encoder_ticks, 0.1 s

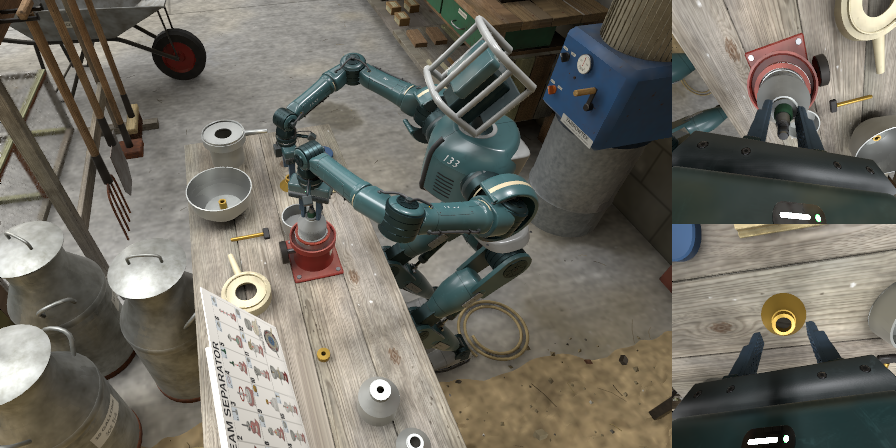R joints 102 57 -114 90 -83 77 25, 492 -345 792, 0 0 -100, -11 99 0, 60. L joints 109 11 -100 78 -71 87 -55, 487 3 921, 1 0 -100, 87 -50 1, 32. Torso joints 260. Base. Camera 654 885 1854, -18 -65 -74, -97 25 1
3211,2697,756,3076,1101,2922,2332,60,3291,2170,906,2937,1244,3043,1426,32,260,0,0,2048

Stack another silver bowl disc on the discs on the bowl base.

3211,2697,756,3075,1101,2923,2332,60,3290,2172,908,2934,1248,3043,1422,45,260,0,0,2048
